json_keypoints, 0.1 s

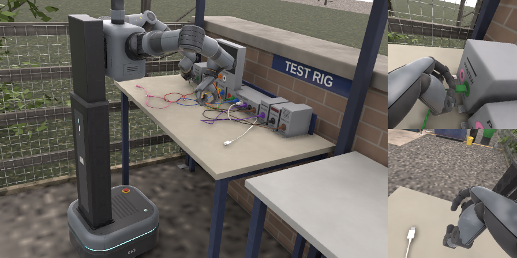R 278 -436 991, 4 -47 -88, -97 19 -15, 18, tips 17 23 108, 26 71 109, 6 44 75, -13 40 67. L 714 216 882, 70 -8 -71, -3 -100 8, 0, tips 16 -40 107, 24 -50 108, 6 -44 69, -13 -41 61. Base. Camera -772 -1588 1568, 59 70 -41, 78 -62 7
{"right": {"points": [273.1, -379.8, 1096.4, 297.0, -439.9, 993.5, 259.9, -432.8, 987.8], "thumb": [17.3, 22.5, 107.8], "index": [26.1, 70.5, 109.1], "middle": [5.6, 43.9, 74.5], "ring": [-13.1, 40.0, 67.0]}, "left": {"points": [630.4, 224.9, 967.7, 713.8, 205.9, 883.0, 714.4, 225.8, 881.5], "thumb": [16.1, -39.5, 106.6], "index": [24.2, -50.0, 107.9], "middle": [5.6, -43.7, 69.1], "ring": [-13.3, -40.7, 61.5]}, "base": [0.0, 0.0, 0.000]}

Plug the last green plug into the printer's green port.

{"right": {"points": [274.2, -380.1, 1096.1, 298.1, -440.3, 993.2, 260.8, -433.1, 987.5], "thumb": [17.3, 22.3, 107.8], "index": [25.8, 70.7, 109.1], "middle": [5.6, 43.9, 74.6], "ring": [-13.0, 40.0, 66.9]}, "left": {"points": [637.4, 222.8, 966.5, 720.9, 203.7, 881.9, 721.5, 223.6, 880.4], "thumb": [19.1, -51.5, 100.6], "index": [23.2, -39.0, 100.9], "middle": [5.6, -43.7, 68.9], "ring": [-13.2, -41.7, 60.5]}}
